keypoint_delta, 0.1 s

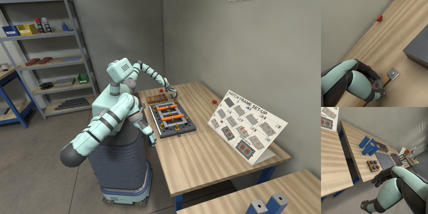R -83 522 519, 0 100 -1, 70 -1 -72, 45, tips 13 10 104, 18 68 105, 3 68 105. L 96 779 1371, 0 100 0, -97 0 -26, 22, tips 13 -21 105, 18 -55 106, 3 -55 105. Base. Camera 762, -3 54 84, 100 5 0

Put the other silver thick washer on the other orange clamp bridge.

R500500500t500500500m500501500 L500491499516499505485499496t501490497i499506498m500504499 B500500500
